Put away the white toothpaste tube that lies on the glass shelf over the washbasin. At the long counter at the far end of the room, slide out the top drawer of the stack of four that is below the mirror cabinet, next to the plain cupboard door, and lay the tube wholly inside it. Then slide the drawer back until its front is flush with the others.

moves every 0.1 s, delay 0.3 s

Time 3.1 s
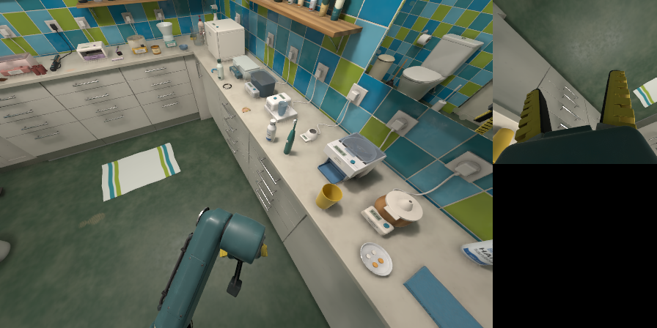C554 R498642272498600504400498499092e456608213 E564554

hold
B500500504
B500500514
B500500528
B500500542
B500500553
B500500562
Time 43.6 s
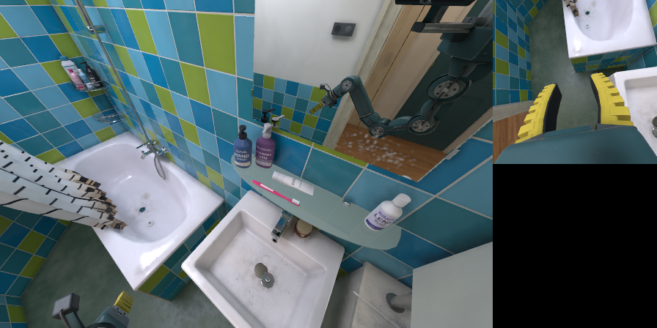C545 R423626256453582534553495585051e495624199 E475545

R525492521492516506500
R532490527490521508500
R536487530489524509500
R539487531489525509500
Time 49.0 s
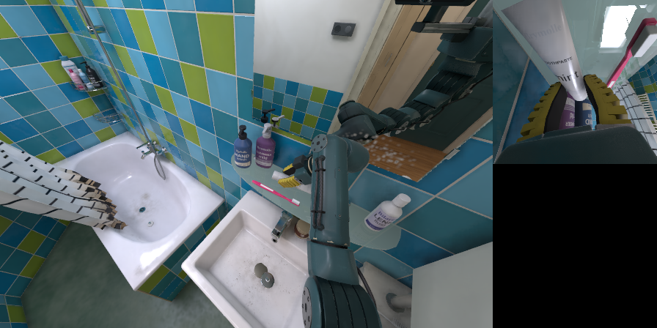C545 R534613347455580539454517413030e534584255 E475545

hold
hold
hold
R499495499
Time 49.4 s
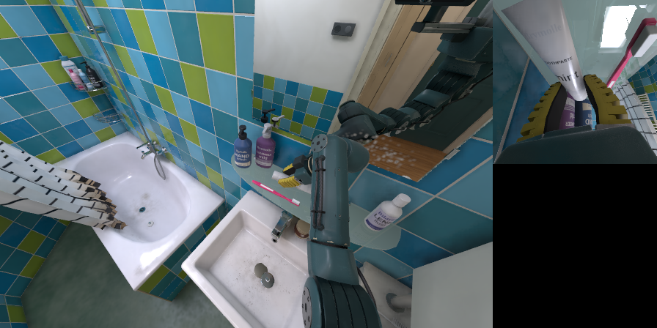C545 R534613347455580539454517413030e534584255 E475545

R498488497
R496478494
R492473490500500499500
R483477480502500498500
R473485471503500497500
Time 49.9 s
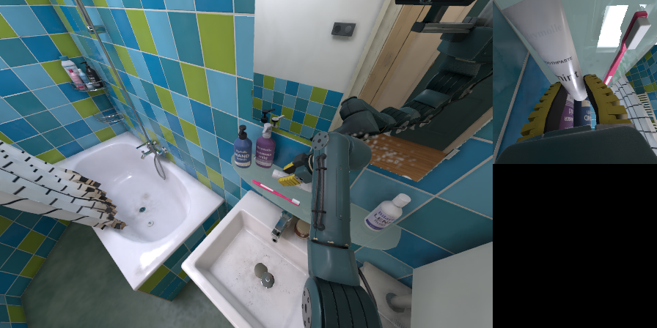C545 R533609346456580539454517413030e533583255 E475545

R467493465503501496500
R464496464504501495500
R463501462504500496500
R463503462503500497500
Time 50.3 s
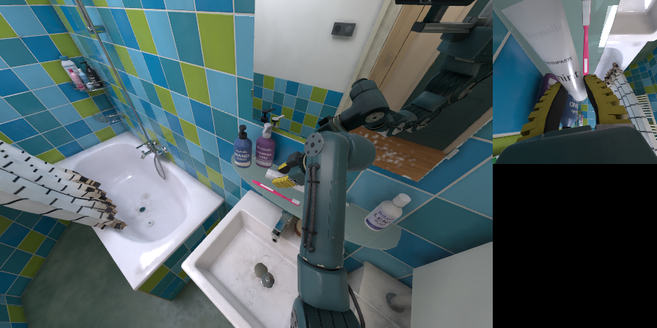C545 R524600336459580543454523414030e529589249 E475545

R464506462501499497500
R464509461
R464512461498499500500
R465514462497498501500
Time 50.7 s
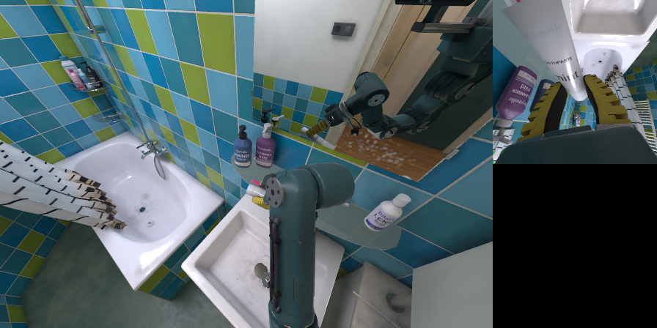C545 R508600319465580549455531417030e519602236 E475545

R466516463497497502500
R466519462496497503500e496513467
R467520462495497503500e499510466
R468520463495497504500
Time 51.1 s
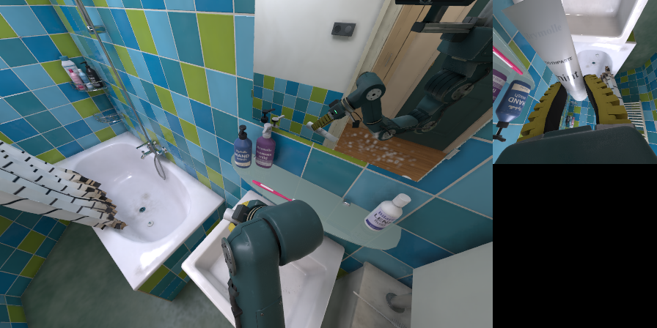C545 R493606302464581547456530415030e512610223 E475545

R471519466495497504500
R475516471496497503500
R482511481497498502500
R489507488
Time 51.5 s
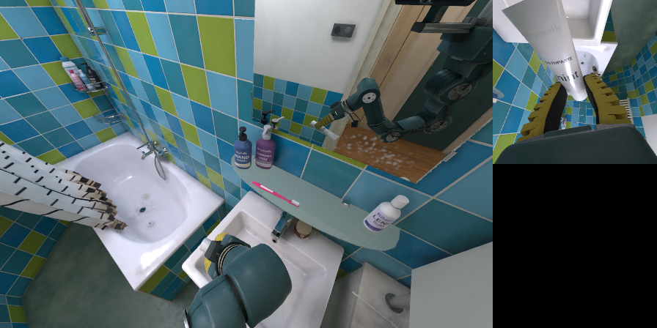C545 R479616285459582540458522412030e511617208 E475545

R495503495499499501500
hold
R500500500
hold
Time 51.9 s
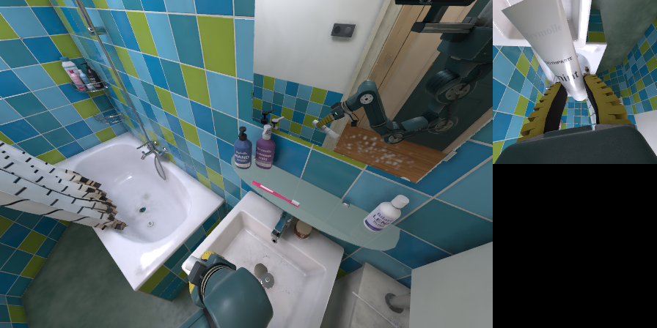C545 R472620278456582536460518410030e512620201 E475545

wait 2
B497499503
B490495511
B480489523
B469484535
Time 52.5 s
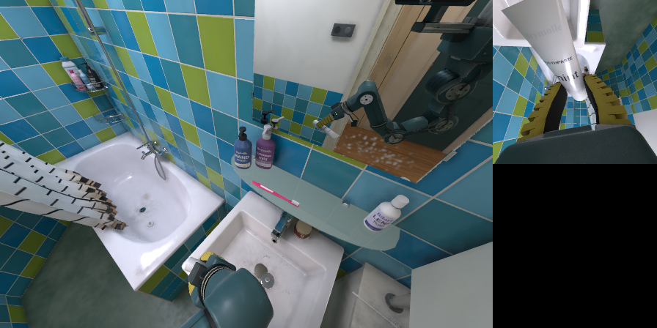C545 R472620277455582536460518410030e513620201 E475545

B460481544
B452479552
B446478558
B442479562
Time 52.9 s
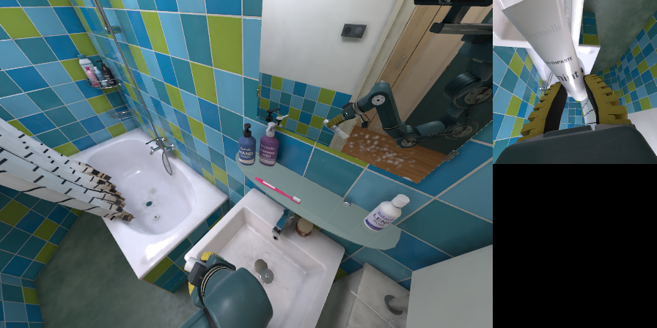C545 R472620278455582536460518410030e513620201 E475545

B440483563
B441486561
B444489557
B450493551
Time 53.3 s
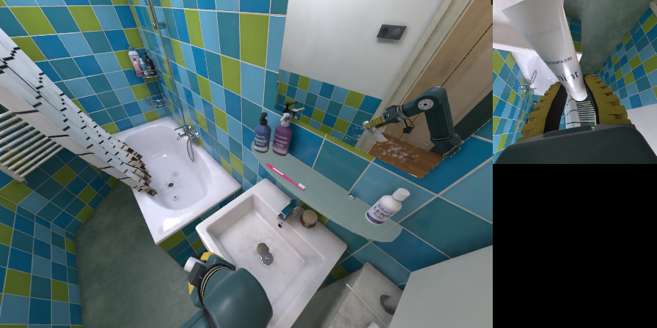C545 R472620277456582536460518410030e512620201 E475545

B458495544
B468498534
B478500522
B490500510
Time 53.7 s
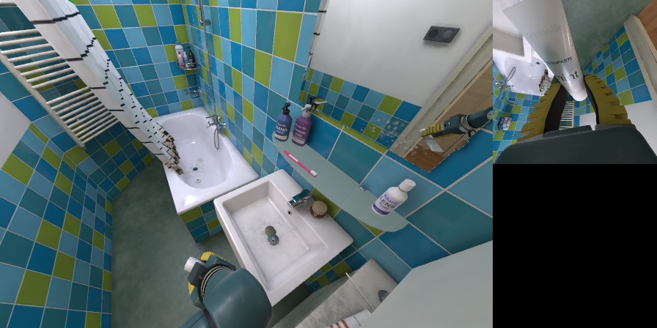C545 R472620277455582536460518410030e513620201 E475545

B497500502
B497500500
B492500500
B487500500
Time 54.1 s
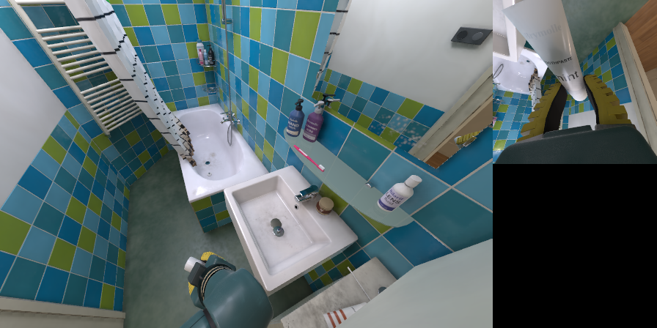C545 R472620277455582536460518410030e512620201 E475545

B482500500
B478500500
B475500500
B472501499
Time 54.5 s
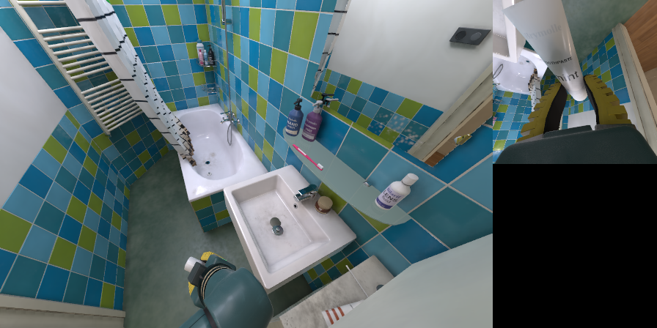C545 R472620278455582536460518410030e513620201 E475545

B468501499
B464500500
B461500500
B457500500
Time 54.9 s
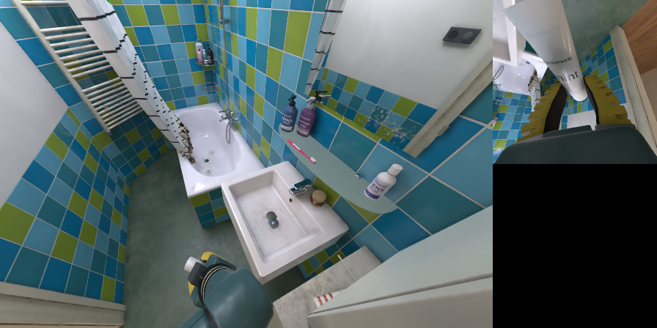C545 R472620278455582536460518410030e513620201 E475545

B454501499
B451501499
B449500499
B446500500
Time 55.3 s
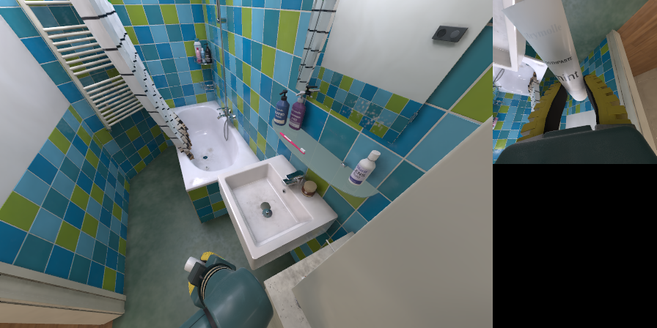C545 R472620278455582536460518410030e513620201 E475545

B443501500
B440501499
B438500499
B436500499
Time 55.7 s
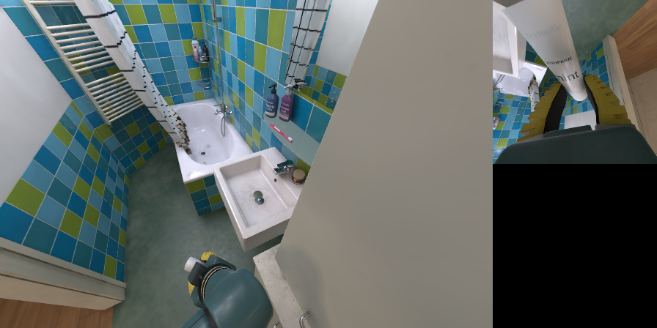C545 R472620277455582536460518410030e513620201 E475545

B434501499
B432501499
B430500499
B429500499
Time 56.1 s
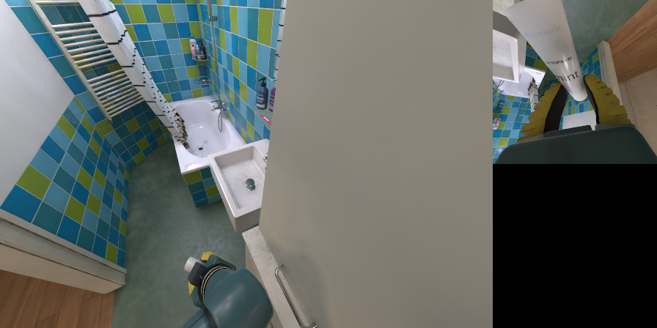C545 R472620277455582536460518410030e513620201 E475545

B429500499
B428500499
B427500499
B426500500
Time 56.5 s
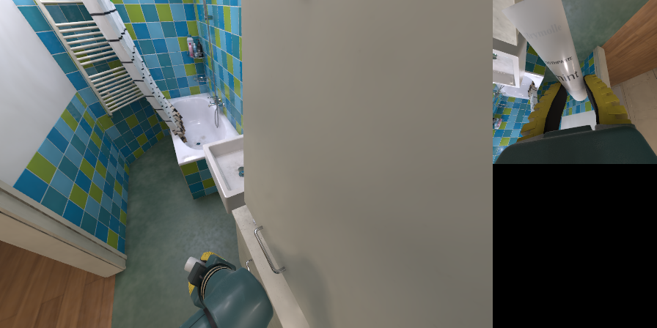C545 R472620277455582536460518410030e512620201 E475545

B426500500
B426500499
B426500499
B427500499
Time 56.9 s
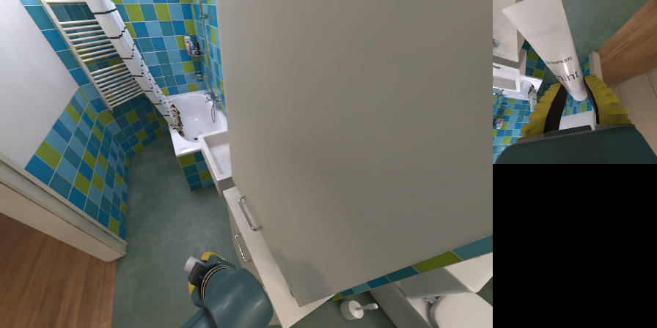C545 R472620277455582536460518410030e512620201 E475545

B428500499
B429500499
B430500499
B431500499
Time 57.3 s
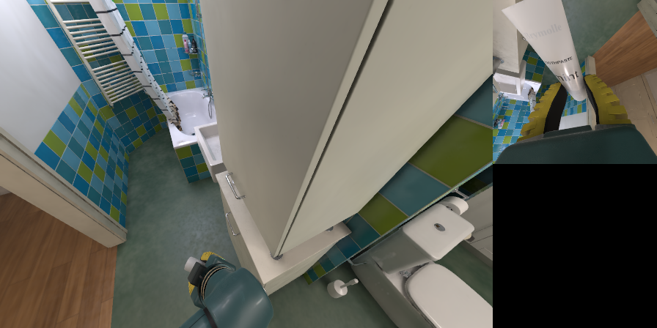C545 R472620277455582536460518410030e512620201 E475545

B432500499
B434499499
B436499499
B438500499
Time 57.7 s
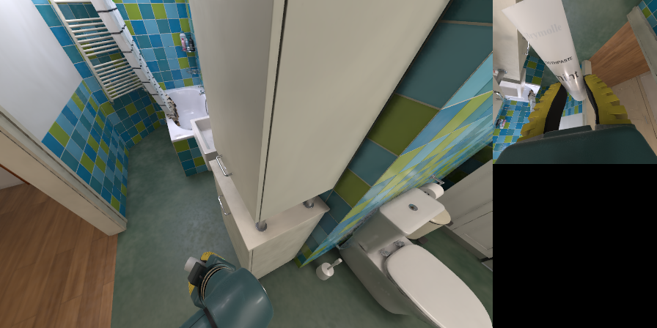C545 R472620277455582536460518410030e513620201 E475545

B441500500
B444500500
B446499499
B448499499
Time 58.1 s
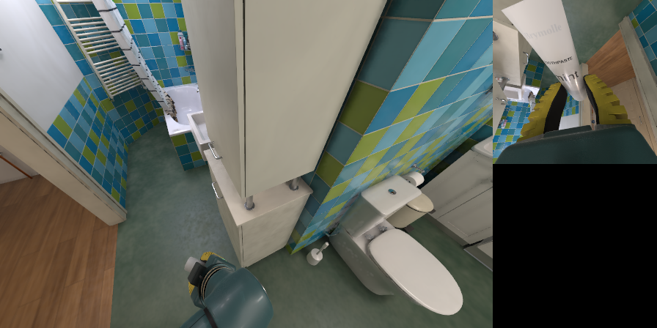C545 R472620277455582536460518410030e513620201 E475545

B452500499
B455500500
B458500500
B461499500
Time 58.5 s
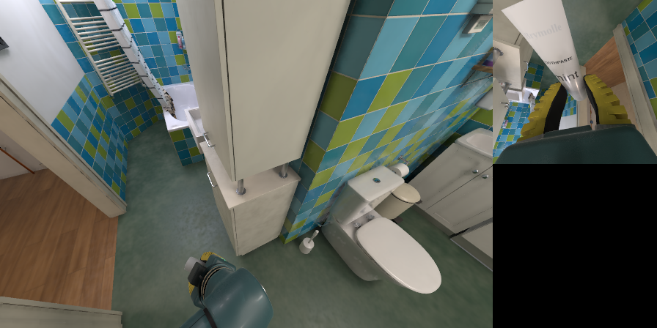C545 R472620277455582536460518410030e512620201 E475545

B465499499
B469500499
B473500500
B476500500
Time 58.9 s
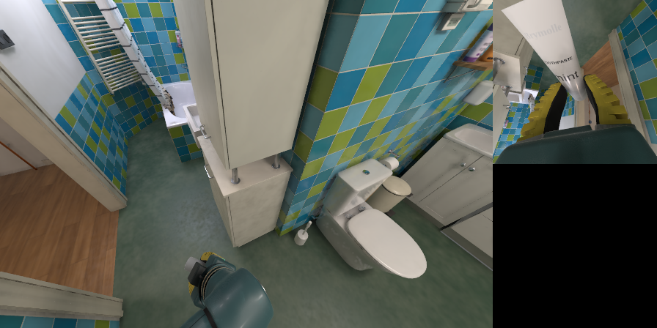C545 R472620277455582536460518410030e513620201 E475545

B480500500
B484499500
B488499500
B492500500
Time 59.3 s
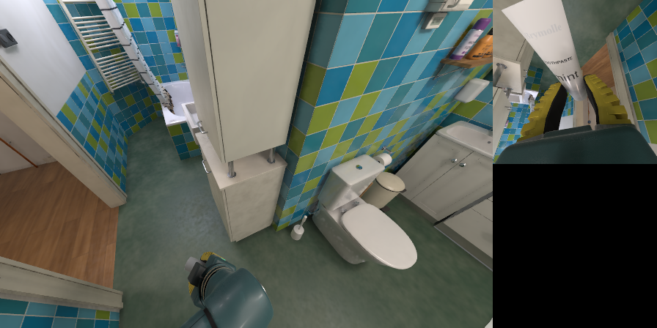C545 R472620277455582536460518410030e513620201 E475545

hold
B499500499
B498500497
B496500494
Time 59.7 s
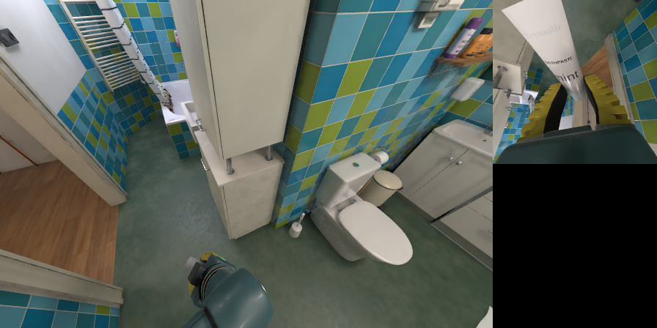C545 R472620277455582536460518410030e513620201 E475545

B493500491
B491500488
B490500485
B488500483
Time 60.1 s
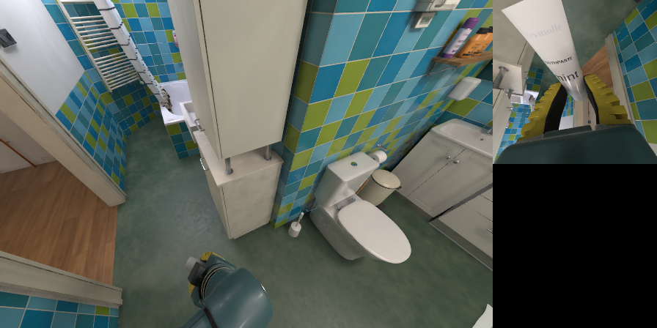C545 R472620277455582536460518410030e513620201 E475545

B485499480
B482498477
B480498475
B478498473
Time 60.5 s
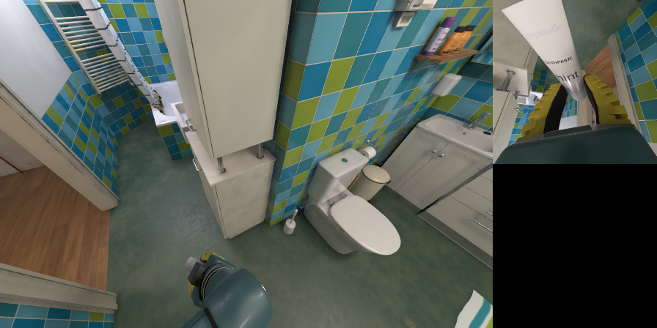C545 R472620278455582536460518410030e513620201 E475545

B476498470
B473496467
B470494464
B467494462
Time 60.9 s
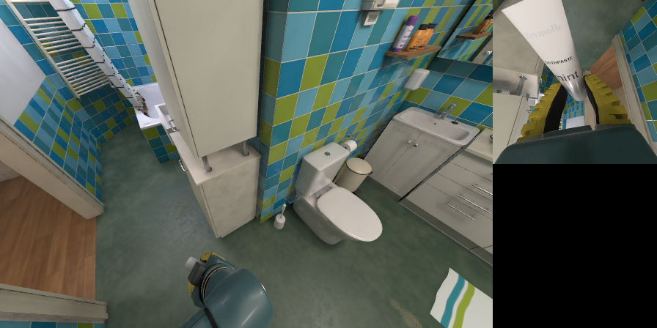C545 R472620277455582536460518410030e513620201 E475545

B465493460
B462490458
B460488456
B457486454
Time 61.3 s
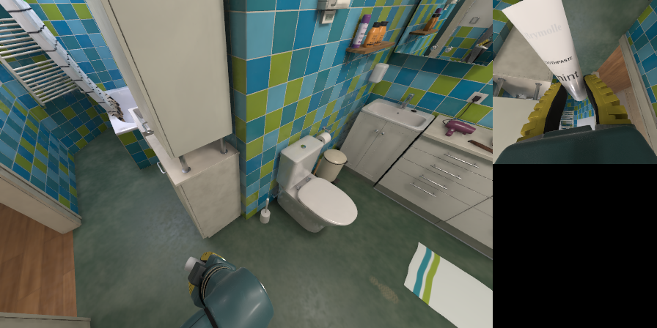C545 R472620277455582536460517410030e513620201 E475545

B455483452
B452480450
B450478449
B449474448
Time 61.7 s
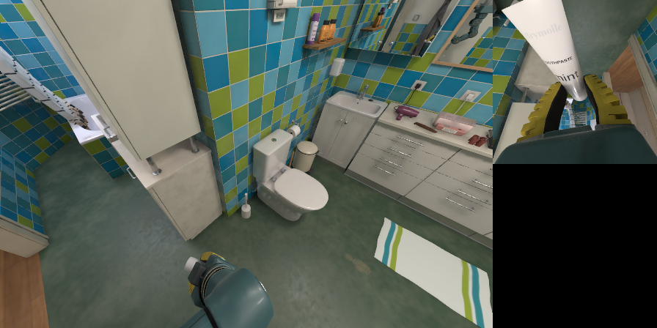C545 R472620277455582536460517410030e513620201 E475545

B448470446
B447468444
B446464443
B446460443
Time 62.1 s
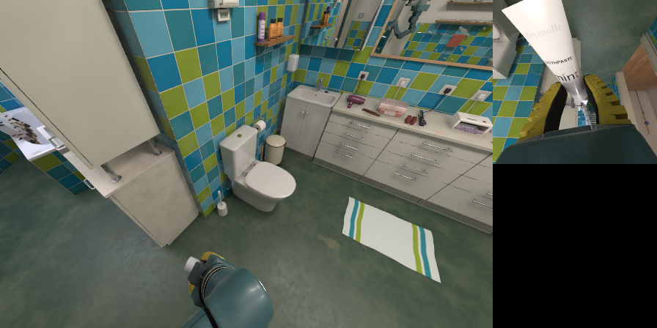C545 R472620277455582536460517410030e513620201 E475545

B447457442
B448453441
B448450440
B450447439
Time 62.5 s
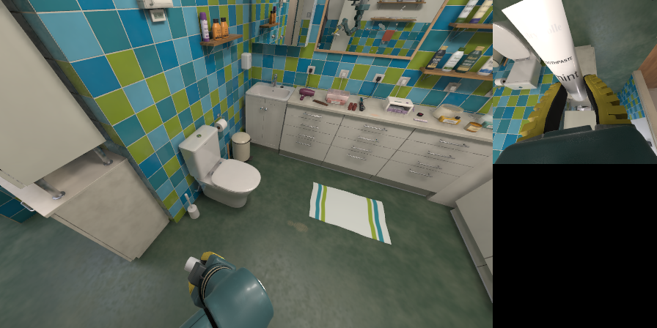C545 R472620278455582536460517410030e513620201 E475545

B453443439
B455441439
B457439439
B460438439
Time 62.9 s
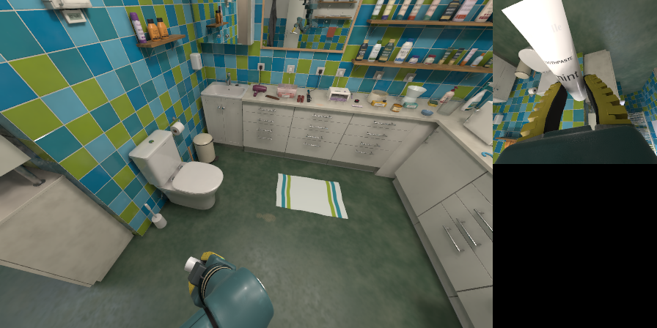C545 R472620277455582536460517410030e513620201 E475545

B464436439
B468435439
B471435440
B475435440
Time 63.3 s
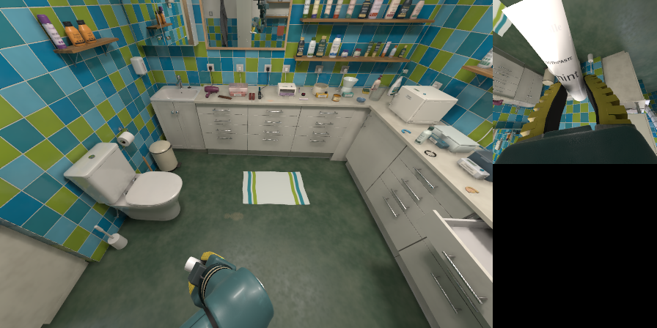C545 R472620278455582536460517410030e513620201 E475545

B478435441
B482436442
B486438443
B488440444
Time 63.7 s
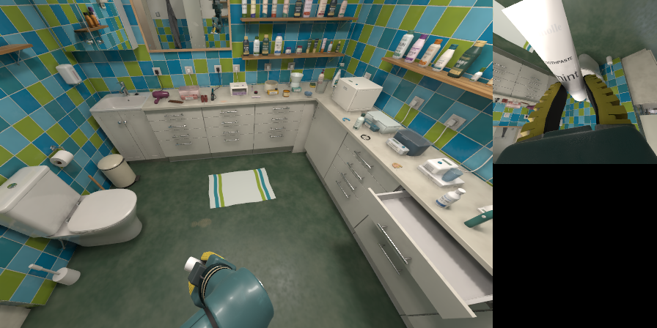C545 R472620277455582536460517410030e513620201 E475545

B492442445
B495445447
B497447448
B499450450
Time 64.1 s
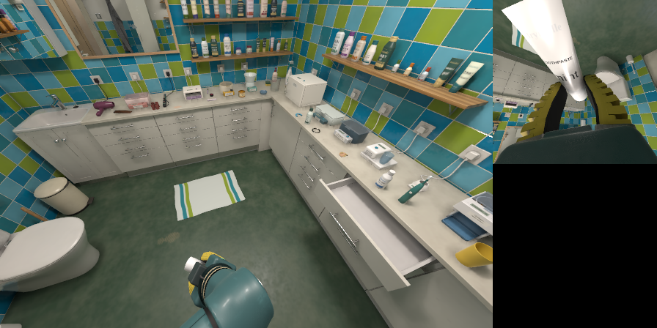C545 R472620277455582536460517410030e513620201 E475545

B501453451
B503457453
B504460455
B506463457
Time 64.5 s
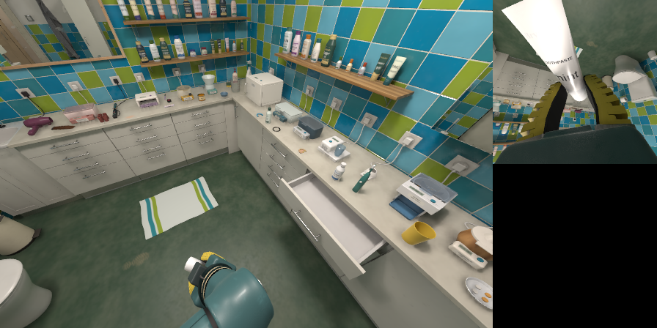C545 R472620278455582536460518410030e513620201 E475545

B507465459
B506468462
B506472464
B507475466
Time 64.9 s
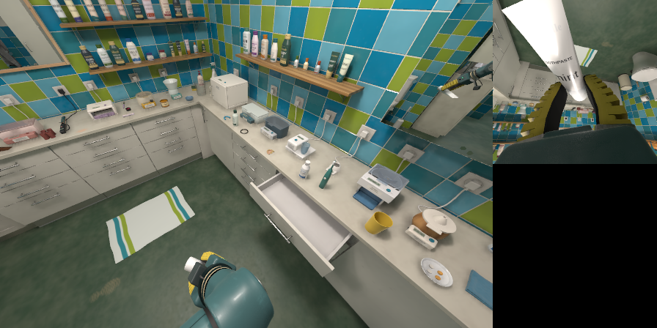C545 R472620277455582536460517410030e513620201 E475545

B507478468
B507480471
B507482474
B506485476
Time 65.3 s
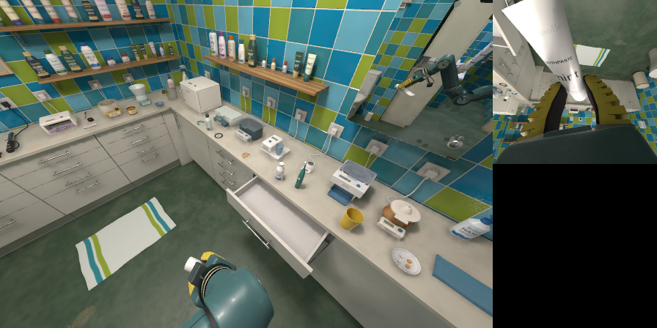C545 R472620277455582536460517410030e513620201 E475545

B505487479
B504489482
B504491484
B504493487
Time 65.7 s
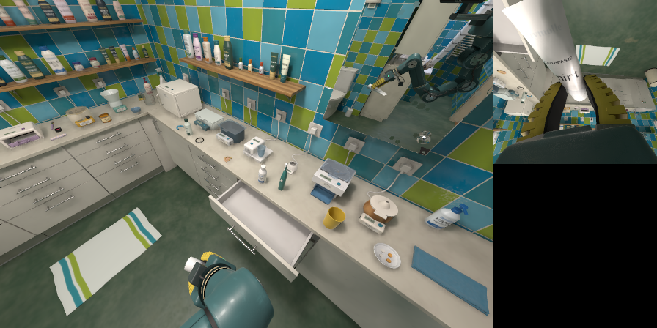C545 R472620278455582536460518410030e513620201 E475545

B503494490
B502496493
B501498496
hold
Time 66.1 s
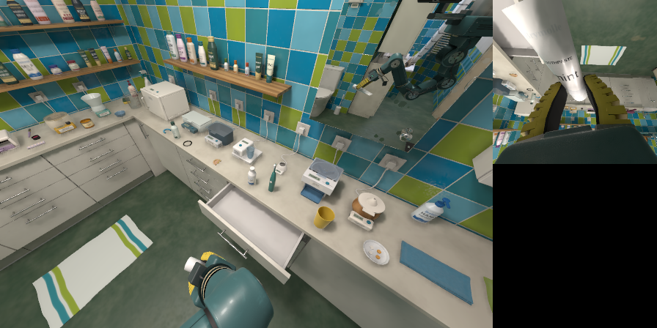C545 R472620277455582536460518410030e513620201 E475545

hold
hold
hold
hold
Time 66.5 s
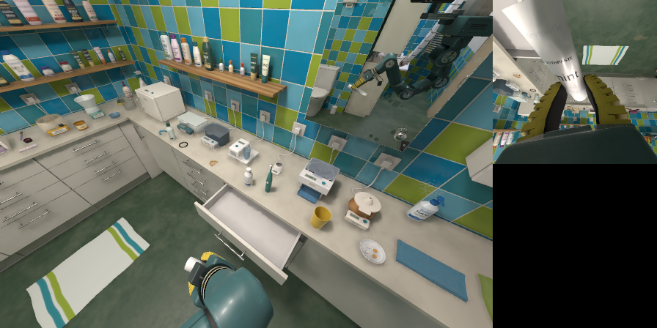C545 R472620277455582536460518410030e513620201 E475545

R500502500
R500507500e500507500
R500511500e500513501
R500515500e499516501
R500518500e500518500
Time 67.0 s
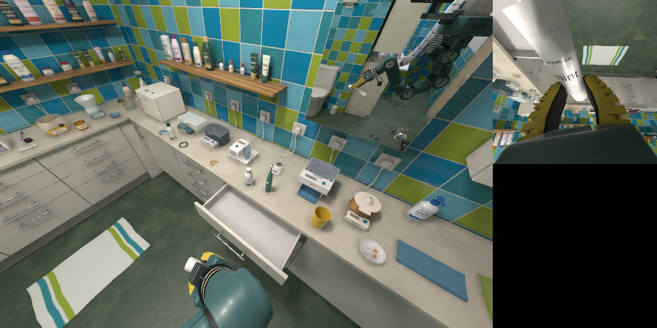C545 R472620277455582536460518410030e513620200 E475545

R500523500e501520498
R500525500e502521497
R500522500e501520499
R500518500e500520500
